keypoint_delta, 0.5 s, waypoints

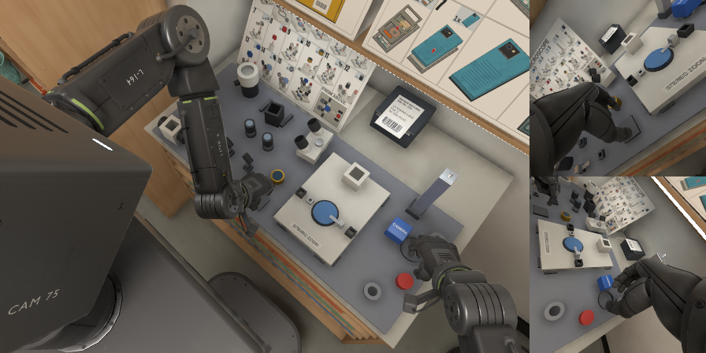R 256 713 141, 0 100 0, 4 0 100, 23, tips 12 22 104, 18 58 105, 3 58 105, -10 58 102, -23 60 92. L -46 813 313, 0 100 4, -68 2 -74, 22, tips 13 -15 105, 12 -63 106, 5 -36 62, -9 -34 55, -18 -33 50. Base. Camera 883, -4 91 42, 100 5 0

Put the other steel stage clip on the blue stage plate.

R499500501500499495500500504t500500500m500500500r500500500l500500500 L388515598493498499493500499t500500500i500500500m500500500l500500500 B500500500
